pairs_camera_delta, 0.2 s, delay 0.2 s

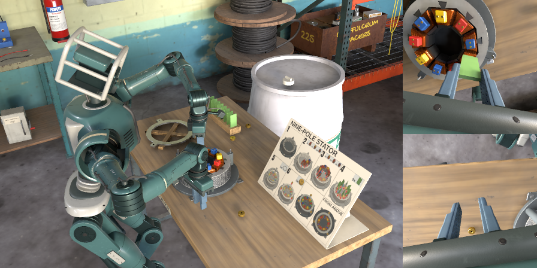R -5 237 1504, 6 85 53, -59 -40 70, 30. L -2 46 1690, 5 84 53, -6 54 -84, 33. Base. Camera 1130, -5 -85 -53

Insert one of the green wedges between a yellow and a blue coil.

R: position x=+0 y=+0 z=+0 | L: position x=+0 y=+7 z=-1 rotation rx=-0.4 ry=-0.3 rz=-0.3 grip=-6 | base forward=+0 left=+0 turn_left=+0.0
